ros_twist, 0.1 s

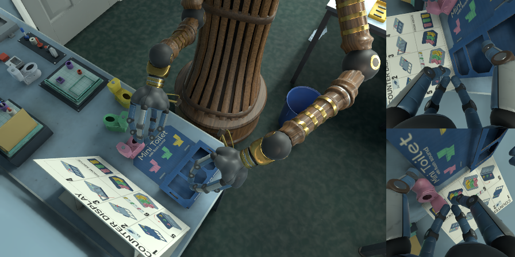R 747 -155 104, 82 1 -58, 58 1 82, 103, tips 0 -108 180, 15 0 179, 0 15 179, -15 0 179. L 842 63 98, 42 -70 -58, -86 -11 -49, 100, tips 0 105 180, 15 0 179, 0 -15 179, -14 0 179. Camera 1127 120 1007, -46 -12 -88, -29 96 2

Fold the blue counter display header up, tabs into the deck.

right_twist: {linear: {x: 0.012, y: 0.032, z: -0.001}, angular: {x: 0.00, y: 0.00, z: 0.00}}
right_gripper: {position: 0.105}
right_thumb: {thumb_x: 0.000, thumb_y: 0.000, thumb_z: 0.000}
right_index: {index_x: 0.000, index_y: 0.000, index_z: 0.000}
right_middle: {middle_x: 0.000, middle_y: 0.000, middle_z: 0.000}
right_ring: {ring_x: 0.000, ring_y: 0.000, ring_z: 0.000}
left_twist: {linear: {x: 0.000, y: 0.000, z: 0.000}, angular: {x: 0.00, y: 0.00, z: 0.00}}
left_gripper: {position: 0.105}
left_thumb: {thumb_x: 0.000, thumb_y: 0.000, thumb_z: 0.000}
left_index: {index_x: 0.000, index_y: 0.000, index_z: 0.000}
left_middle: {middle_x: 0.000, middle_y: 0.000, middle_z: 0.000}
left_ring: {ring_x: 0.000, ring_y: 0.000, ring_z: 0.000}
